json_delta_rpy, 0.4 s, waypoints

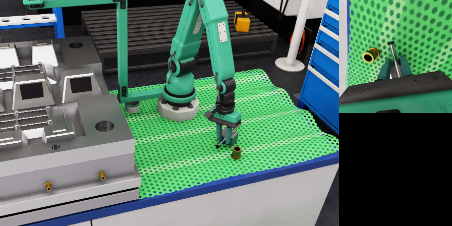R 270 81 34, 14 4 -99, -81 -57 -14, 26. Camera 1269 -542 950, -76 30 -58, 33 94 6

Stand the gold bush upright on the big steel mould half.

{"arm": {"position": {"x": -0.2, "y": -0.1, "z": 13.5}, "rotation": {"roll": 0.0, "pitch": -0.5, "yaw": 0.5}}}
